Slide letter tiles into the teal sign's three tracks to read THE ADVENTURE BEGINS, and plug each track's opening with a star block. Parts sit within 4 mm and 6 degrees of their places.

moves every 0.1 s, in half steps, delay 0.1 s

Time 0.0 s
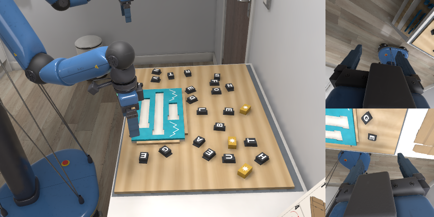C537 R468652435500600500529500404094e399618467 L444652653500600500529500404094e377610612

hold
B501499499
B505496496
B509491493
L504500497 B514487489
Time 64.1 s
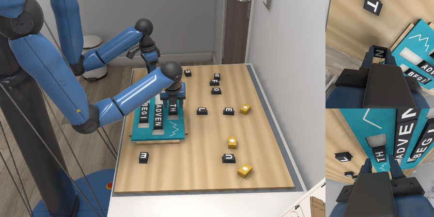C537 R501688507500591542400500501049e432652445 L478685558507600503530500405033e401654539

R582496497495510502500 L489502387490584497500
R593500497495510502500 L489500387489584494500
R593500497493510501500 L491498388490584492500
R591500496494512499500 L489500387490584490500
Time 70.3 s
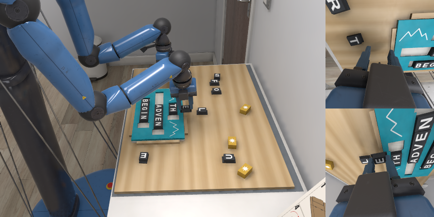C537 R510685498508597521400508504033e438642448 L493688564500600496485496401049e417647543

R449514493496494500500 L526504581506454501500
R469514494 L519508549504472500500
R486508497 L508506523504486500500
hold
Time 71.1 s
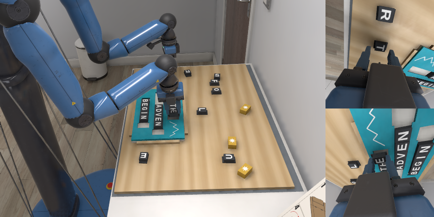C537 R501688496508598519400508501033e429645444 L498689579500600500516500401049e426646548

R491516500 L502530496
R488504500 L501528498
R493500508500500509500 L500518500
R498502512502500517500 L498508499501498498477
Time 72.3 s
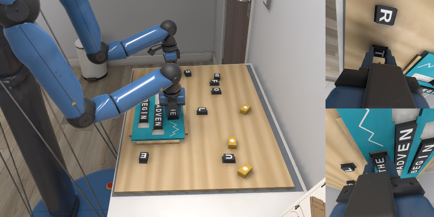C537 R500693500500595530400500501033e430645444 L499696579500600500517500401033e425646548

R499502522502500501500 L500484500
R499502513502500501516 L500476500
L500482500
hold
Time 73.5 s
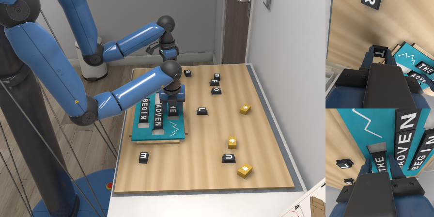C537 R500692504500595531400499501049e431644446 L497686561501600499538498408033e421647544

R510472485498500499500 L486500389494458499500
R523480467496500500500 L486500389494456499500
R546488437490502501500 L488500389494456499500
R566496409486504501500 L488500389493458501500
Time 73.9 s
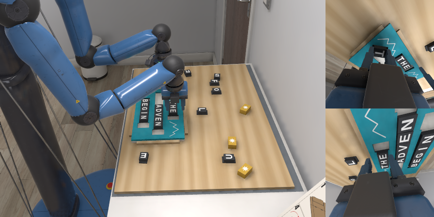C537 R503687499500596528400500501049e433644446 L493685537503600496566495425033e415647542

R575502397486504501500 L488500389491458500500
R575502393486504501500 L487500388491458500500
R574502395484504500500 L487500388493458501500
R574502395484504500500 L487498388493456501500
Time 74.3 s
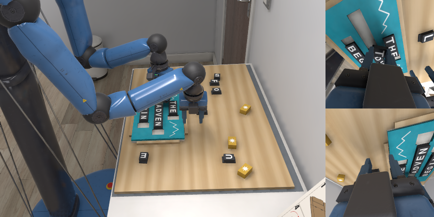C537 R520687476500598518400499504049e443641444 L491685513505600493586492450033e414647541

R574500395484504500500 L486498389492456502500
R576500396485504499500 L487502390492458502500
R575502397485504499500 L489504391492460502500
R569502403485502499500 L488510397492462502500
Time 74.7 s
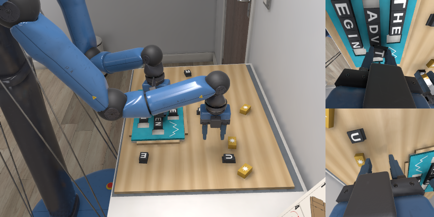C537 R536687454500600507400499507049e455636440 L488685489507599491598492480033e418647538

R550504429489502499500 L492514423493470501500
R530506457492502498500 L496516454496482500500
R512504482 L497512480497492501500
R504500497498500499500 L499504493
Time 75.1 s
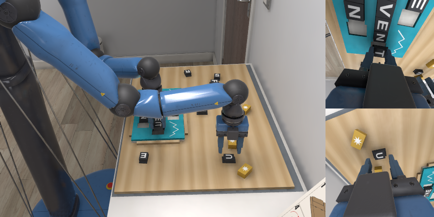C537 R546688440500600500400500509049e465630436 L486689475508599489600492499033e422646533

R499500502
hold
R500504500 L500502500
R500516500500498500500 L500512500
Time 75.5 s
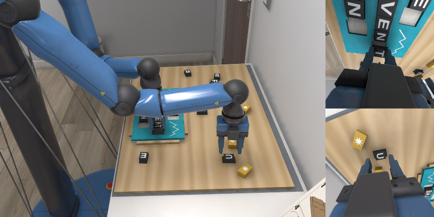C537 R546689440500600500400500509049e466629436 L486689474508599488600492499033e422646533

R497526501500496500500 L497520501
R496530503 L493514501
R499530502 L487506502
R500520500 L492502507500500509500
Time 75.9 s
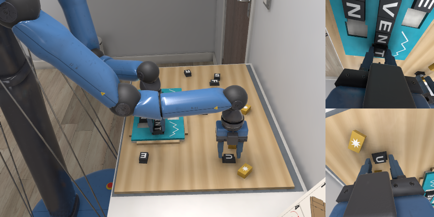C537 R545694440500600500400500507049e466629436 L485692474508599488600492499033e421646533

R500508500500500500477 L498504512502500517500
L499506511511500513500
L501506503518500505500
L501510498516500500500
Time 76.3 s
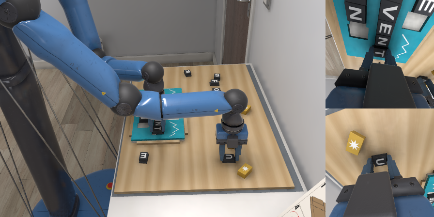C537 R546697440500600500400500507034e466629436 L485693475500600492600499499033e424646532

L501510498509500500500
L501506514504500500500
R500500500500500500491 L501504532
R500498500 L499504543
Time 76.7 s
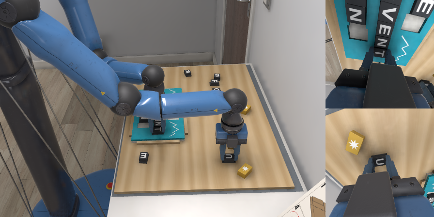C537 R545696440500600500400500507033e466629437 L485694477500600499600500499033e426645529

R500494500 L500504541503500499516
R500484500 L501504528
R500476500 L499502513
R500482500
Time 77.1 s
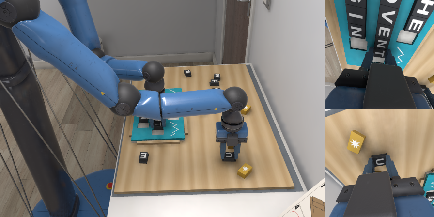C537 R546694440500600500400500507033e466629436 L485694484500600500600500499041e423646533

R497490501500498500500
R491484504500488500500 L500496500
R483472511498472499500 L500490500
R465468522497446501500 L500480500
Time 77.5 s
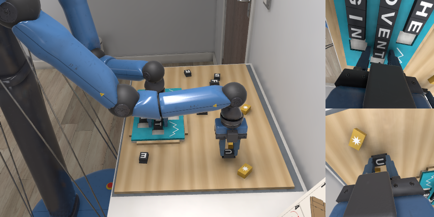C537 R544690441500600500400500500033e465630437 L485694484500600500600500499049e423646533

R450472529496424500500 L501470503
R443484533496414500500 L504472518500506500500
R441494532495412502500 L511480538500516500500
R443500533495414502500 L524490573502530501500
